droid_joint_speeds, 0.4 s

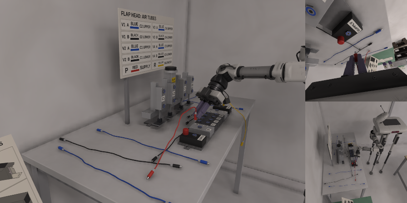R joints -99 97 95 122 130 81 88, 631 390 994, 30 60 -74, -89 45 0, 11. Torso joints 687. Base. Camera 342 1201 1300, 51 -81 -28, -85 -53 1

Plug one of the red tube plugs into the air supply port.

[0.01, -0.10, 0.21, 0.07, 0.27, -0.08, -0.12, 1.00, -0.006, 0.000, 0.000, 0.000]
